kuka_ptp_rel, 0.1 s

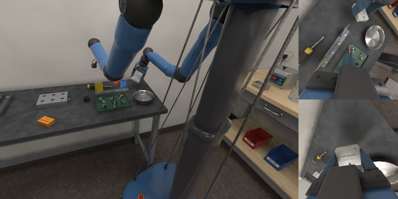R joints -5 15 90 12 -89 59, 582 -124 99, 26 24 -94, -75 -56 -35, 69. L joints -6 34 71 26 -109 -64, 596 68 166, -14 -41 -90, -96 -17 22, 0. Torso joints 786. Base. Camera -306 490 608, 63 -55 -54, -61 -79 8

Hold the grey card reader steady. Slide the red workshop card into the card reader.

R: PTP_REL {A1 0.14, A2 -0.49, A3 0.70, A4 0.89, A5 1.03, A6 3.33}
R: GRIP(59.2)
L: PTP_REL {A1 0.55, A2 -0.47, A3 -0.03, A4 2.73, A5 0.77, A6 3.05}
L: GRIP(0.4)
